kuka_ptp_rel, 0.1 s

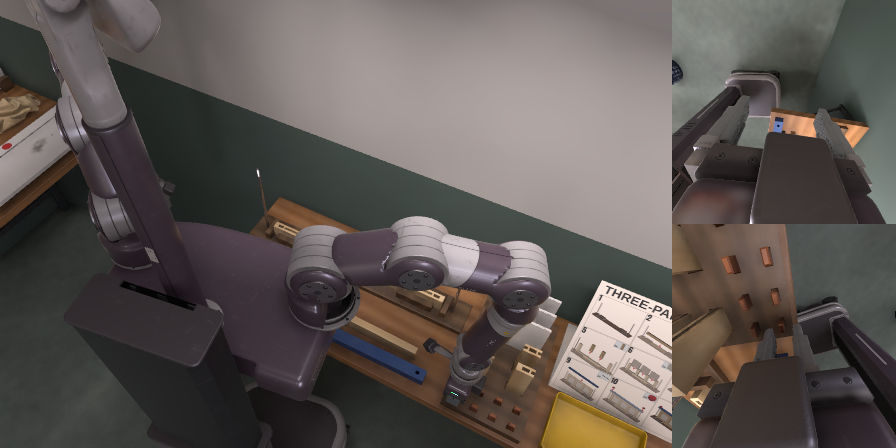R joints 77 71 18 102 -1 -11 23, 127 -472 64, 0 0 -100, -99 17 0, 26. L joints 41 28 45 105 0 3 39, 270 373 204, -1 -1 -100, 99 -17 -1, 94. Torso joints 899. Base. Camera -400 -393 1276, 58 22 -78, 34 -94 -2

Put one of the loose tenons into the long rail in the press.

R: PTP_REL {A1 -0.17, A2 1.08, A3 0.05, A4 -0.98, A5 -0.02, A6 -0.15, A7 0.19}
L: PTP_REL {A1 0.02, A2 -0.01, A3 0.01, A4 0.01, A5 0.03, A6 -0.01, A7 -0.05}
